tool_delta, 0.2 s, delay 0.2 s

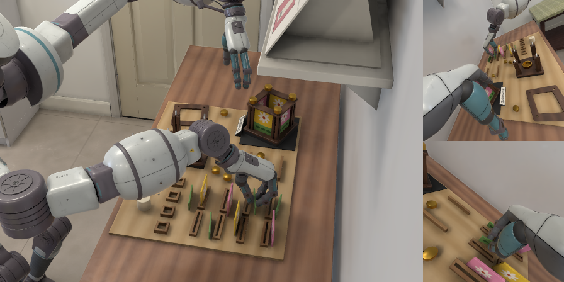R 120 1064 1097, 4 100 1, 100 -4 -3, 0, tips 21 45 153, 34 64 154, 9 65 154. L 71 949 1537, -1 100 -1, -28 1 96, 119, tips 21 14 152, 30 -130 154, 6 -130 154. Base. Camera 1114, 0 62 78, 100 0 0

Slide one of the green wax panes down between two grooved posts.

R531472425499500505500t501510497i499494498m500495498 L500500499500500500500 B500500500
